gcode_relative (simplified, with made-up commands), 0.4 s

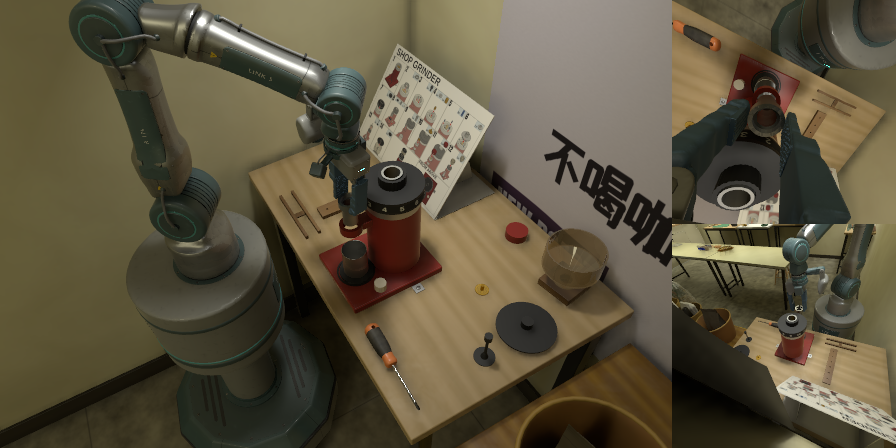R 347 -128 259, -4 15 -99, -27 95 15, 43. Base. Camera 157 -874 980, 15 67 -73, 94 -32 -10

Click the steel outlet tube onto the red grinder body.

G91 G1 X0.0 Y0.0 Z-7.1 A-0.2 B-0.1 C0.0 S33.6
